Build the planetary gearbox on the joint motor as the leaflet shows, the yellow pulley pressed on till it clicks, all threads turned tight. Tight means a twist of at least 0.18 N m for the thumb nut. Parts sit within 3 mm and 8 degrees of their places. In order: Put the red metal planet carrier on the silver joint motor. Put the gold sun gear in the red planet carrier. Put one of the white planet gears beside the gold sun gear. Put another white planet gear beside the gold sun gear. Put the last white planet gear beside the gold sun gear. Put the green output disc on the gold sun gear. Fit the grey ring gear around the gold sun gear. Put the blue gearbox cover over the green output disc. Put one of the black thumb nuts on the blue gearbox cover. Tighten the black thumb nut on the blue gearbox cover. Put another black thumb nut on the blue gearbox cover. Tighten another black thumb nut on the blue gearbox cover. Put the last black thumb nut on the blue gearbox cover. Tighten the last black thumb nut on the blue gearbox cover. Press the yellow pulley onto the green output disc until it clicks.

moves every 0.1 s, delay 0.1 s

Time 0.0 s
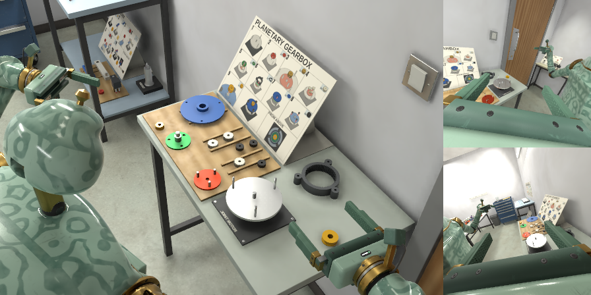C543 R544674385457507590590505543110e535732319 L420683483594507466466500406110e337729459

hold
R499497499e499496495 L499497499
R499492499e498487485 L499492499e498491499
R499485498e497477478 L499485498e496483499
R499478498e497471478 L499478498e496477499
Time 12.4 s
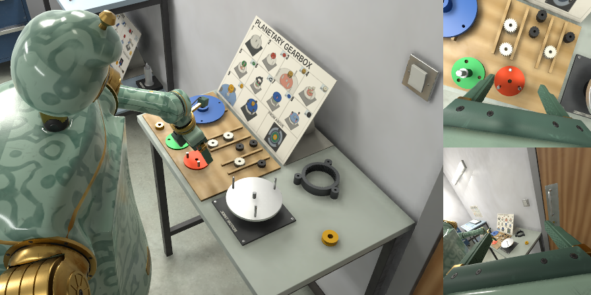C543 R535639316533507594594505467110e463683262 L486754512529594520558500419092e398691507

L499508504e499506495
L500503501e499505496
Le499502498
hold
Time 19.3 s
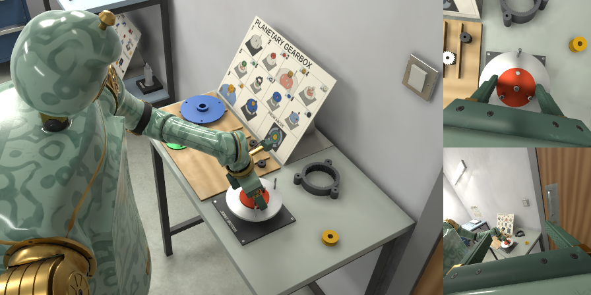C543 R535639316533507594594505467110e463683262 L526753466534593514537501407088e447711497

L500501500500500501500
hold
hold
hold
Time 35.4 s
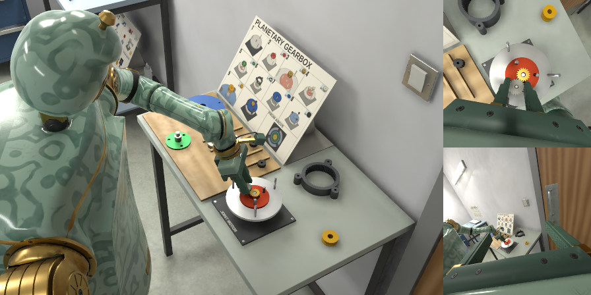C543 R535639316533507594594505467110e463683262 L520748469538592492480500402029e438697513

L500504500
L500505500
hold
hold
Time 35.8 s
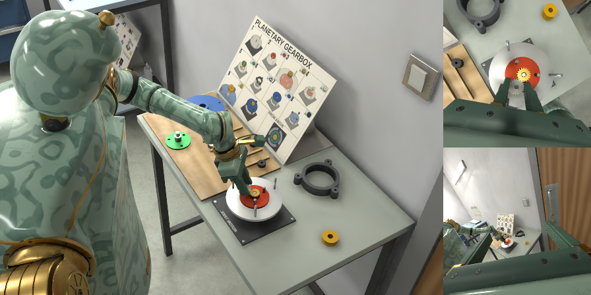C543 R535639316533507594594505467110e463683262 L520749469538592492480500402029e438697513

hold
L500502499500500500510
L500501500500500500509
hold
L500499500
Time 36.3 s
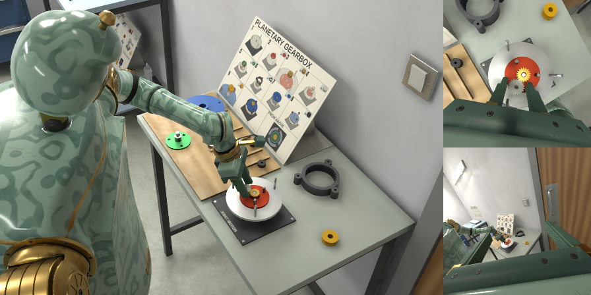C543 R535639316533507594594505467110e463683262 L520750469538592492480500402038e438697513

hold
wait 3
L500490500
L499481503500498500500
L494478517500489500500e495485511
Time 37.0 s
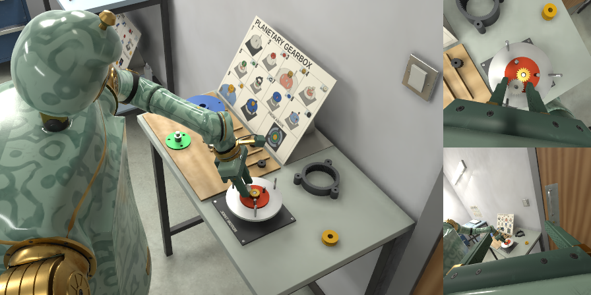C543 R535639316533507594594505467110e463683262 L520748469538592492480500402038e438697513

L488481533500479500500e486478515
L483490545500473500500e479471517
L481500551500471501504e477469516
L480507554501471501500e478471513
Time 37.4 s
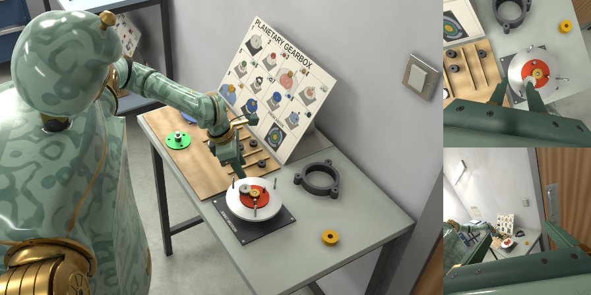C543 R535639316533507594594505467110e463683262 L516741481539592502505500400038e433688519

L479510554501470500500e479474510
L479511553501470500500e480481506
L479512553501470500500e481490501
L479514553501470501500e481500497
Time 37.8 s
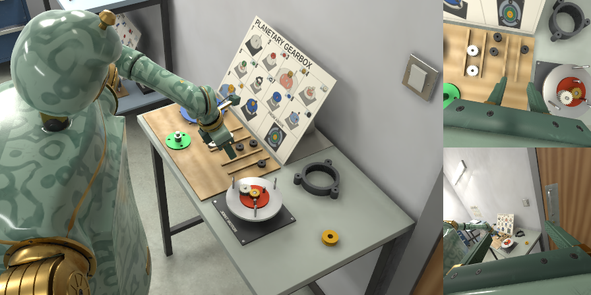C543 R535639316533507594594505467110e463683262 L507744503535592518546500411042e424677523

L478515553501470501500e483507494
L479517548501472500500
L482518542501475500500
L488519526501484501500
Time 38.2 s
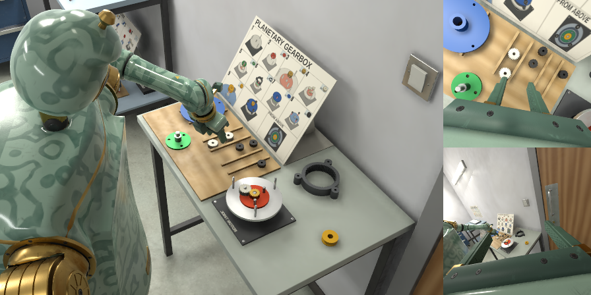C543 R535639316533507594594505467110e463683262 L498750524524592530578499438042e417678521

L495518510500492501500
L498512502500497500500
hold
hold
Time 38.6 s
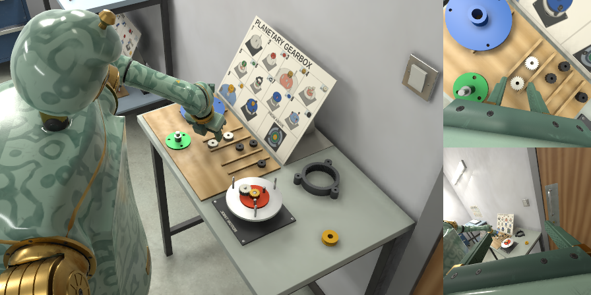C543 R535639316533507594594505467110e463683262 L495757531519592533587500451042e417682520

hold
hold
L503508502501497500500
L505515503501494500500
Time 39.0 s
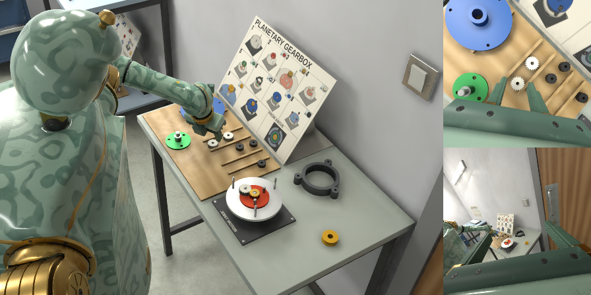C543 R535639316533507594594505467110e463683262 L495757531519592534587500451042e417682520

L504515502500495500500
L501510501
L499505500
hold
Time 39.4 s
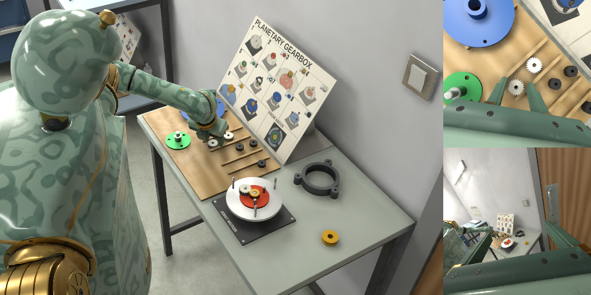C543 R535639316533507594594505467110e463683262 L497763532517592535590500456042e419687518

L500500500
L500500500500500500475
hold
hold
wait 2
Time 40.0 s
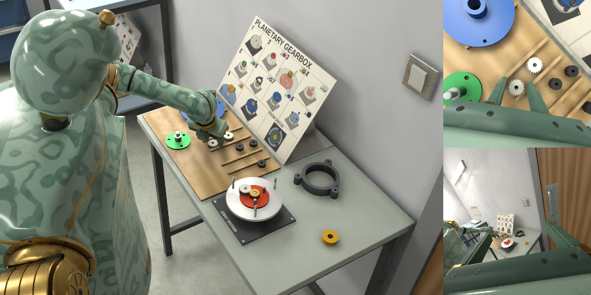C543 R535639316533507594594505467110e463683262 L496763532517592535590500456041e419687518

hold
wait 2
L500490500
L501480497500502500500
L507475484500513500500e498484508
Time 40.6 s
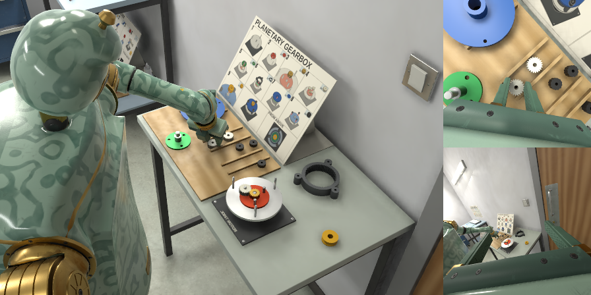C543 R535639316533507594594505467110e463683262 L497762532517592535590500456029e419686518

L514475469500526500500e500484508
L518478456500534500500e505484508
L520482450500536500500e511487507
L522485448499537500500e515492506
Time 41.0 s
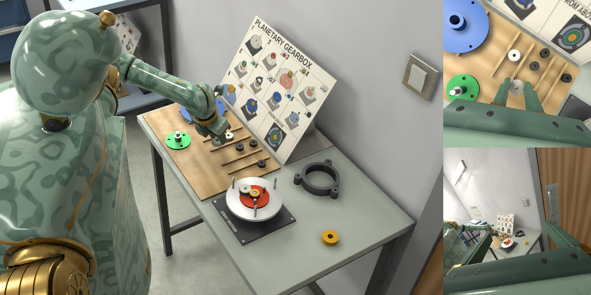C543 R535639316533507594594505467110e463683262 L502752521527592529572501431029e420679522

L522487447499538500500e518497504
L521487446499538500500e519503501
L521487446499538500500e519511497
L520488446499538500500e521518493
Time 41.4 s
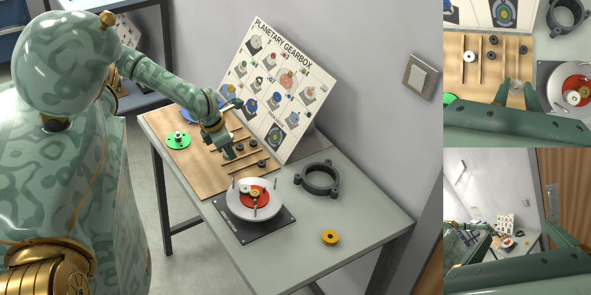C543 R535639316533507594594505467110e463683262 L511746499537592512526502404029e427678523

L520489446499538500500e524522490
L520489445499538500500e528525487
L519490446499537500500e532526484
L518493449499535500500e533524482
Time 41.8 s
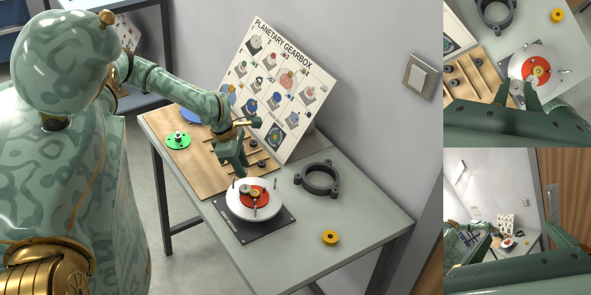C543 R535639316533507594594505467110e463683262 L519741476537592491473502404029e437687519

L516496455499531500500e532521481
L510503470499522500500
L504509484499512500500
L501507494
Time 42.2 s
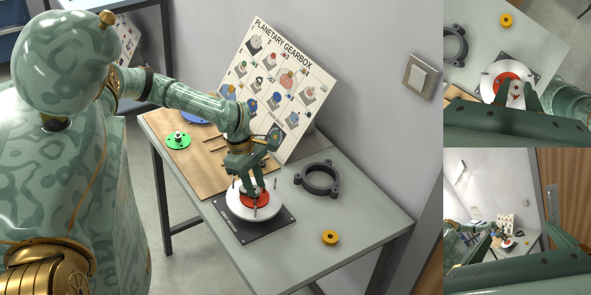C543 R536639316533507594594505467110e463683262 L525740458530592476435501424029e449696512

L500503499500501500500
L500500500
hold
hold
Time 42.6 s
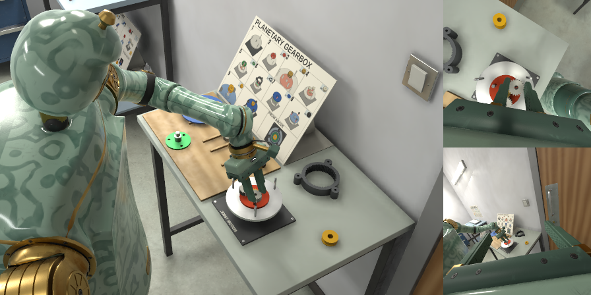C543 R535639316533507594594505467110e463683262 L526742457528592474432501427029e450697511

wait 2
L500501500499500500500
L500503500
L500504500
L499505500
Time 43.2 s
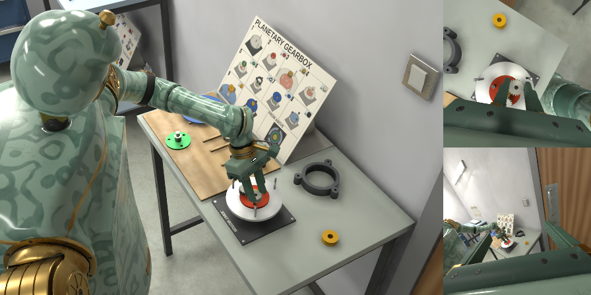C543 R535639316533507594594505467110e463683262 L526743457528592473432500427029e449697511

L499505500
L500505500
L500505500
L500505500
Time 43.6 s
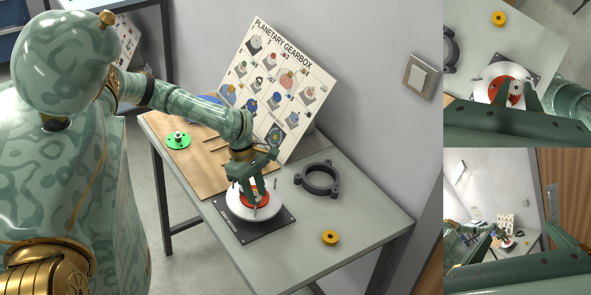C543 R535639316533507594594505467110e463683262 L526745457528592473432500427029e449698510

L500505500
L500505500
L499505500
L499505500
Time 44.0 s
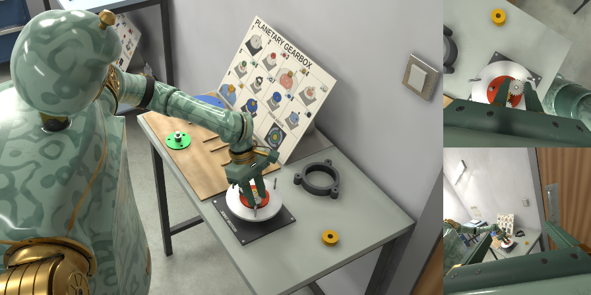C543 R535639316533507594594505467110e463683262 L526748457528592473432500427029e449699510

L500505500
L500503500
hold
hold
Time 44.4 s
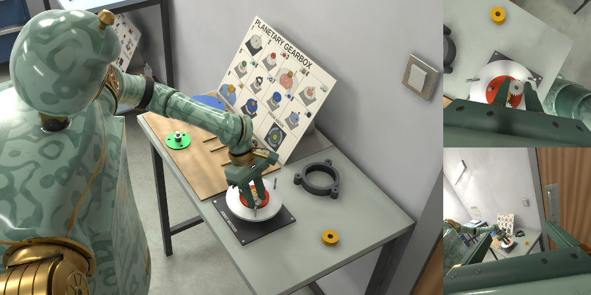C543 R535639316533507594594505467110e463683262 L526749457529592473432500427029e448700509

L500502500500500500510
L500501500500500500509
hold
hold
hold
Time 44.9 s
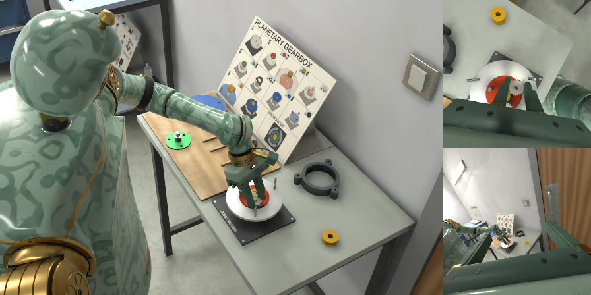C543 R535639316533507594594505467110e463683262 L526749457529592474432501427037e448700509

hold
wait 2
L500490500
L499481503500498500500
L496481520500487500500e491487513
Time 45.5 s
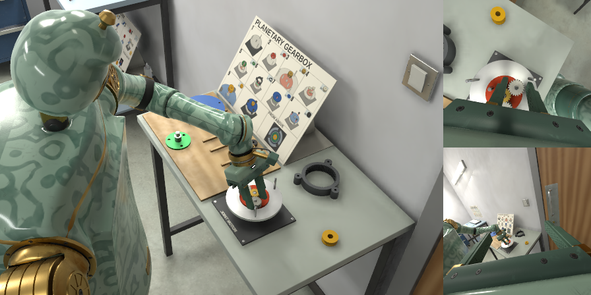C543 R535639316533507594594505467110e463683262 L526748457529592473432500427038e448699510

L493487540500475500500e478481518
L490495552500468500500e471476520
L489500557500465500504e471474519
L488505558501465500500e473475516
